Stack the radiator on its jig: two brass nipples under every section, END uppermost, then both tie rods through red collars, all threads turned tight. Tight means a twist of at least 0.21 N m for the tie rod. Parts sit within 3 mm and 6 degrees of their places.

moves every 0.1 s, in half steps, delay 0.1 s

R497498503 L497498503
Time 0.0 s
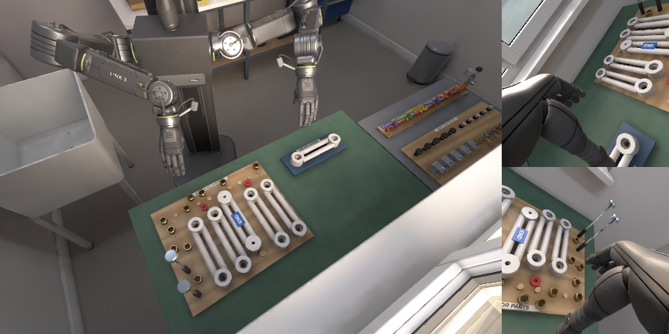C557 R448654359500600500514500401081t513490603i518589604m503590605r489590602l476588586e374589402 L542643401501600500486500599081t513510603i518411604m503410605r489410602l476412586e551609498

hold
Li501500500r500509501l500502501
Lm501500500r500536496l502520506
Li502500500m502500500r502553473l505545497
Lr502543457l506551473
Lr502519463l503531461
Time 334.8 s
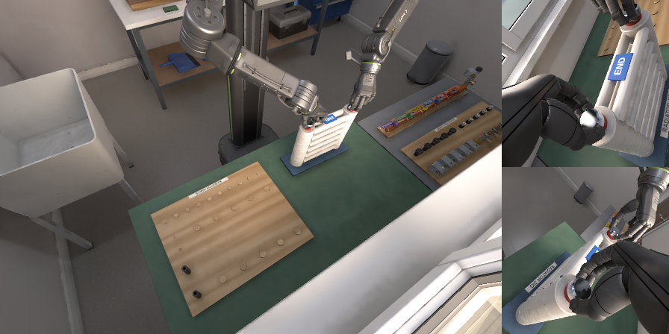C557 R552651397500600500581500559023t511520604i520555605m505556604r492534551l482533546e470575399 L596651420500600500518500598021t518477604i519442606m504444604r492467551l483467546e636570499

Rr500500498l500501498 Lt493475490r500500498l500500498
hold
hold
R497498503500522500500t502521493i499488496r500501499l500501499 Lt493475490r500499499l500499499
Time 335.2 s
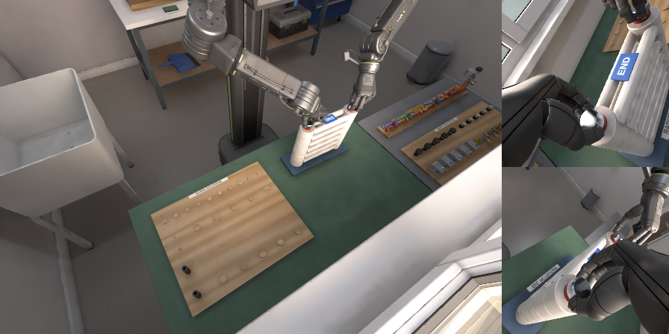C557 R552651397500600500575500566023t513520604i520556605m505555604r492533549l482534544e471576399 L596651420500600500509500600022t517477604i520442606m504444605r492467549l482467544e636572500

R497498503500546500500t503524492i499487495m500490496e480480498
R497498503500564500500t503527491i498485495m500489496
R497498503499570499500t505526491r499501499l500501500 Lt492475490r500499499l500499500
R497498503499572499500
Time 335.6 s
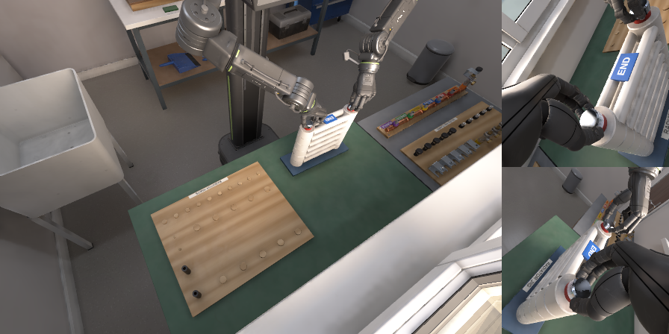C557 R552651397500600500589501545022t511521604i520555605m505556605r492534548l482535543e469573399 L596651420500600500509500600022t516477604i520442606m504444605r492466548l482466543e636572500

R497500503500572500500r499501499e511438494
R499500504500568500500e510456496 Le499500499
R497500506501564499500 Lt491475490r499499500
R499500507501564499500
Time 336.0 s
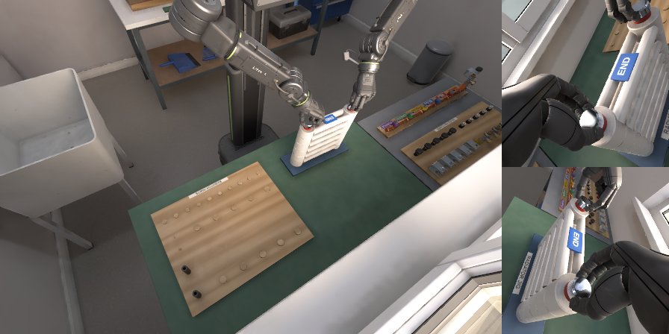C557 R552651397499600499600501505022t512521604i520556605m505556605r491535547l482535543e468564398 L596651420500600500509500600022t516477604i520442606m504443605r492465547l482465543e636573500

R497500506501568499500
R499498504499572499500
R497498503499574499500 Lt490475489
R497498503499574499500e500550508
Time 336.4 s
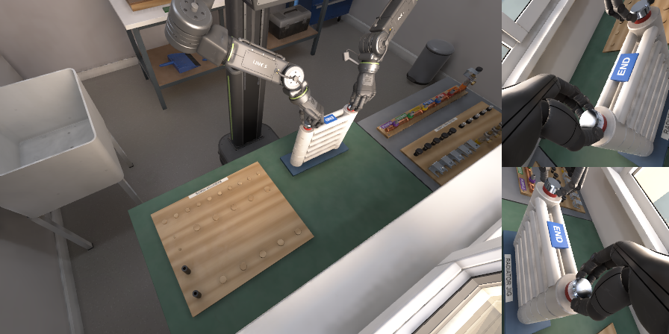C557 R552651397499600500594501467022t510521604i520556605m505556605r491535547l482535543e463572399 L596651420500600501509499600022t515478604i520443606m504444605r491464547l482465543e636573500

R497498503499574499500t508525491m500487495r500501500 Le498494493
R499498504497572500500 L500498503
R499498504499572501500e537530502
R499498504500572500500e547522501
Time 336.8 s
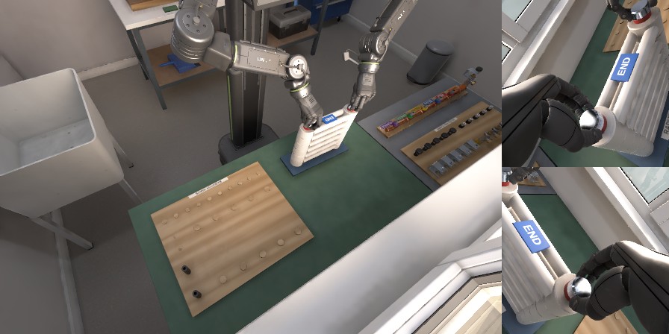C557 R552651396500600500572500431022t513521604i520556605m505556605r491536547l482535543e464580400 L596651420500600500509500600022t513478604i520443606m504444605r491464547l482465543e636572500

R500498506500570500500
R500498506500552500500
R500498506499530501500
Lt491474489i499515495r500499499
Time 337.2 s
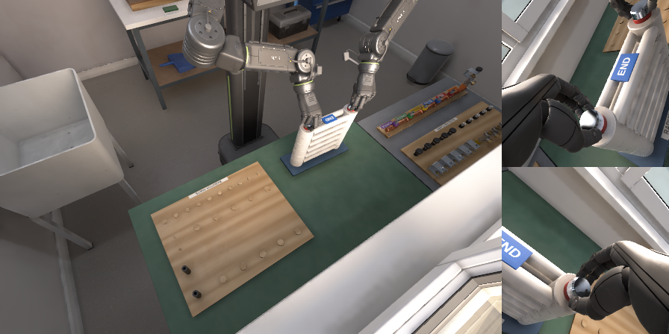C557 R552651396501600500543500410022t513521604i520556605m505556605r491536547l482535543e470583401 L596651420500600500509500600022t513478604i520443606m504444605r491464547l482465543e636572500

hold
hold
R497498506501498501500t504522493i498486495m500490496 L500500503t494478492i498513496m501510496
Rt501509498i499494499m500496499 L501500504499500499500t496491498i499505499m501504499
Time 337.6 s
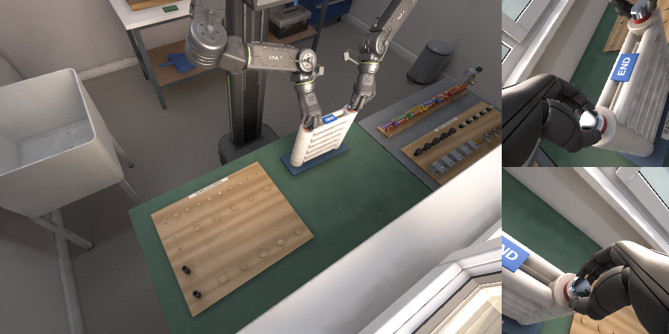C557 R552651396500600499540499408022t513521604i520556605m505556605r491536547l482535543e471584401 L596651420500600500509500600021t508477604i521443606m505444605r491464547l482465543e636572500

R496498504501496501500t500499500i500501500m500501500 L497502506500498500500t509503501i500499500m499499500
R496498507500488500500t500499500i500501500 L496500507500496500500t510505502i500498500m499497501
R497498506500452500500t500498500i500501500m500501500 L494500506500488500500t508505501i499498500m499497500
R497500503500410500500t500498500i500501500m500501500e455462495 L497500503500480500500t504503500i499499500m500497500
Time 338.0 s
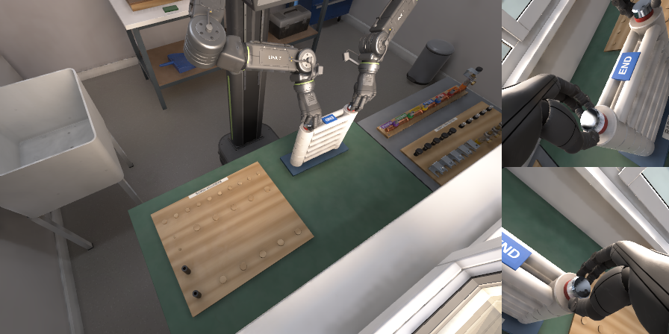C557 R552651397500600500544500410027t513520604i520559606m505559605r491536547l482535543e470584401 L596651420500600500507500600025t511479604i521440606m504442605r491464547l482465543e636573500

R497500503501378501500t500495500i500503500m500503500 L497500503500474500500t501505500i499497500m500496500r500500501
R496498504500368500500t500496500i499504499m500504499r500500503l500500502 L499500501500474500500t500505500i500495499m501494500r500502503l500500502
R497496503500388497500t500498500m501504499l500498504e494426489 L499500501500478500500i500497499m501496500r500502505l500502504
R499494499500416497500r500498506l501498505 L500498503500482500500i500499500r500501503l501503504
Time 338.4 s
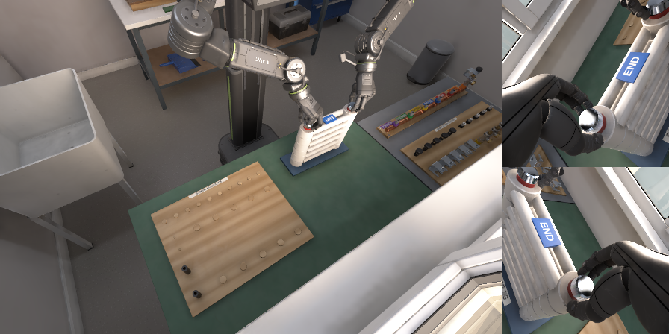C557 R551651398498600500590502457035t513515604i520562605m505563605r491536549l482535544e463576400 L596651420500600500493500600035t512484604i520437605m505437605r491465549l482465544e635575500

R501494499500436497500i500500501l500499503 L500498503500486500500l501501504
R500496500500444500500i500499500m500499500r500500503e551428491 L500498503499488499500r500500502l501500503e499504496
R499496499500446500500r500500502l500500501e545448494 L500500503499490499500l500500502e499502496
R499498496499444499500m500498501 L499500501500488500500t500500501
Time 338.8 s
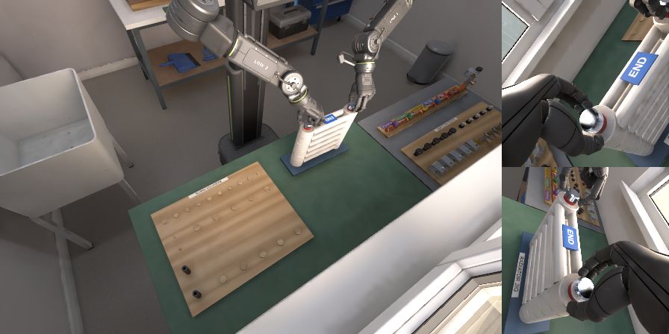C557 R551651398499600500600501497035t513515604i520563605m505564605r491535554l481534548e467564398 L596651421500600500485500599037t512485604i520436606m505436605r491466552l482467549e635577500

R501496499499436499500 L499498501500486500500r500500502l500500501
R499498504501428499500m500499500r500499501l501500501e487574504 L499498501500484500500
R497496506501418499500 L497498503500484500500
R499498504501400499500 L499500501500480500500r500500501
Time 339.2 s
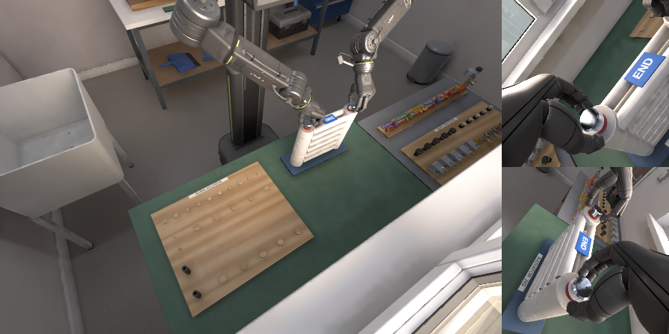C557 R551651397499600499594501533034t513515604i520562605m505562605r491534555l482533549e468568398 L596651420500600500476500597037t512486605i520436606m505436605r491466554l482467550e634577499

R500498506501380499500l500499501e567552506 L499500501500476500500
R501498504501368499500 L500500503500472500500r500501501
R501496504501372499500 L500500503500474500500
R500498503501410499500 L500500503500482500500
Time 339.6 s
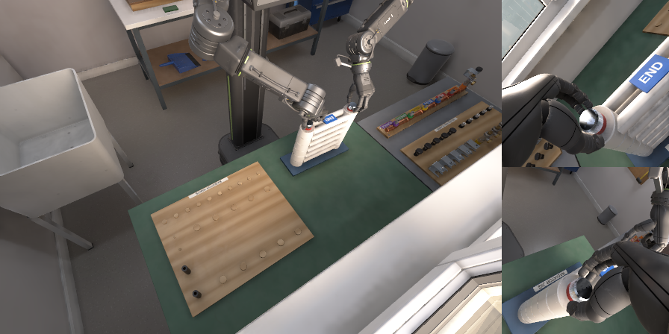C557 R551651397500600499552501585034t513515604i520562605m505562605r491533556l482532550e476577399 L596651420500600500463500593037t512485605i520436606m505436605r492466555l482467550e633579497

hold
R497498503
R494498503499496501500
hold
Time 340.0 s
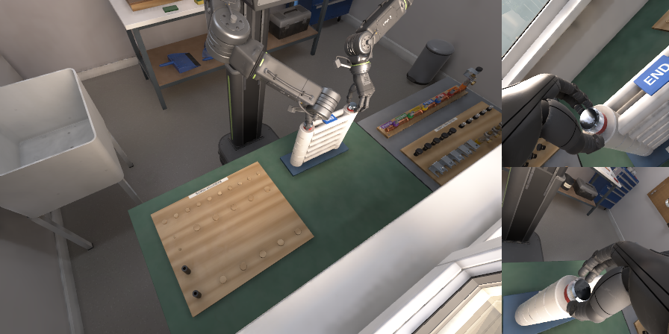C557 R551651397501600500525499597034t513515604i520562605m505562605r491533556l482532550e485579400 L596651421500600500458500591037t512485605i520436606m505436605r492467556l482467550e633580497

R499500501i500501500 L499498501
Rt500505500i500496500m500495500
R501500501499502501500
R500500500m500495500e511494500
